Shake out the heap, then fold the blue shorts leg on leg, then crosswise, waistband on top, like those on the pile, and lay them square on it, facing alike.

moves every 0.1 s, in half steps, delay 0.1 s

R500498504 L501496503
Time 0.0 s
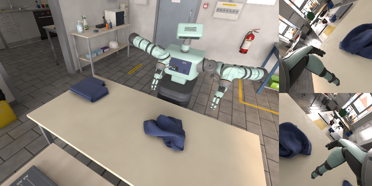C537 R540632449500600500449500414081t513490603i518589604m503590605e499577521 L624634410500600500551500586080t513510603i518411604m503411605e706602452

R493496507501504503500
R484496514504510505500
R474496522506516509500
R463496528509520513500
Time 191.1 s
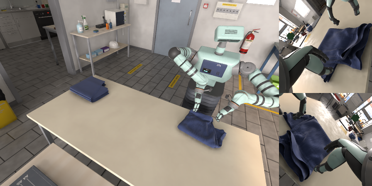C537 R617674442502600504459504409061t513502605i518576605m503576605e574593502 L655678416500600500587499549021t513477604i518445605m503443605e749640431

R467496462497506501500 L492514438t500499500i500501500m500501500
R471496467496508502500i500502500m500502500 L494528444t501490497i500505498m500503499
R471496467496508502500 L497544457t499506502i500493502m500498501
R471496464497508501500t500499500 L498554473i500496501
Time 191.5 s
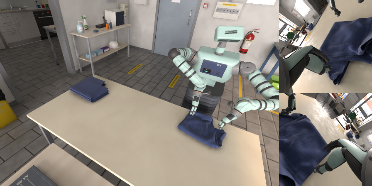C537 R610674433501600502454502411065t513501605i518578605m503578605e574595501 L654685404500600500587499549008t513469602i518451604m503447604e746643431

R475498472500508500500 L499548487
R481498481500506500500t500499500i500501500m500501500 L500534496
R488496490497504501500t500499500 L510518495
R493496493496504502500t500498500i500502500m500502500 L522504488
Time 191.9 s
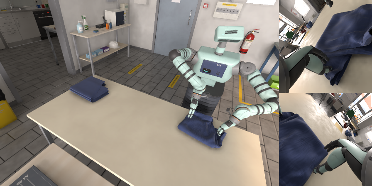C537 R606674428501600502450502414067t513499605i518579605m503579605e575596500 L655694401500600500587500549017t512475604i518446605m503446605e746648433

R491496492 L535498479
R489496488497504501500 L543498473
R487498487497506501500 L546498470
R485498486 L543494470t500503500i500497500m500497500
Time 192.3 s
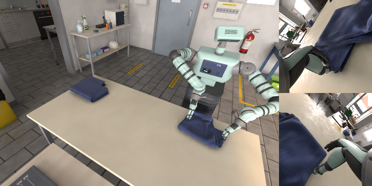C537 R603674425500600500447500415070t513498605i518580605m503580605e576597499 L664694395500600500587500549017t512475604i518446605m503446605e752645434

R484500485500504500500 L527480477501498498500t500504500i500496500m500496500
R482500484500504500500 L507462481501494498500t500503500i500497500m500498500
R484500488500504500500 L493452486498492499500t500507500i500493500m500494500
R489500491500504500500 L488448490498490499500t501508500i500492500m500493500
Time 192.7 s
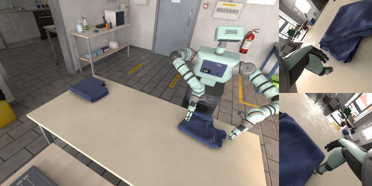C537 R600675421500600501444501417070t513498605i518580605m503580605e577599498 L667688390501600500585499552025t512479604i518442605m503442605e753641432

L492466495m500493500
L497486501
Lt500502500i500499500
hold
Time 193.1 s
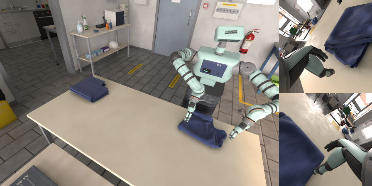C537 R599675420500600501444501417070t513498605i518580605m503580605e577599498 L666684389501600500584499554038t513486604i518435605m503435605e752639431

L497494501499498502500t500502500i500498500m500498500
R493500496500502500500 L483484494499492502500t500507500i500493500m500493500
R488502490500504500500 L465474487500484500500t500503500i500498500m500498500
R486502489498504499500 L451476488500482500500t500507500i500494500m500494500
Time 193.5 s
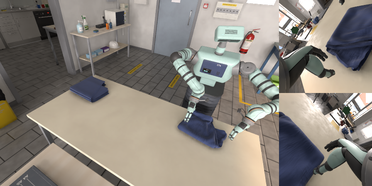C537 R598676418500600501442501418070t513498605i518580605m503580605e578600497 L662681387500600500580500560047t513490604i518431605m503431605e748639430

R488502490497504501500 L445484493500484500500t500502500i500499500m500498500
R490502494499504502500 L444488498498484499500t500507500i500493500m500493500
R493502496 L444490502498484499500t500502500i500498500m500498500
R493502496500502500500 L445492505500486500500t500506500i500493500m500494500
